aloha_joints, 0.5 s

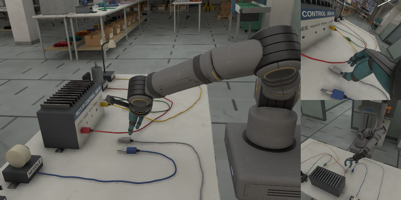R joints 102 -52 105 111 12 49 110, 473 11 55, 31 -4 -95, -15 -99 0, 29, tips 12 18 104, 18 60 106, 4 60 105. Torso joints 527. Base. Camera 296 739 477, 15 -90 -40, -99 -14 -4
[1.782, -0.906, 1.840, 1.940, 0.204, 0.857, 1.918, 0.36, 0.012, 0.018, 0.104, 0.018, 0.060, 0.106, 0.004, 0.060, 0.105, 0.527, 0.000, 0.000, 0.000]

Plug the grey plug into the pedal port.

[1.867, -0.977, 1.923, 1.886, 0.251, 0.836, 1.935, 0.36, 0.013, 0.018, 0.104, 0.019, 0.060, 0.106, 0.004, 0.060, 0.105, 0.527, 0.000, 0.000, 0.000]
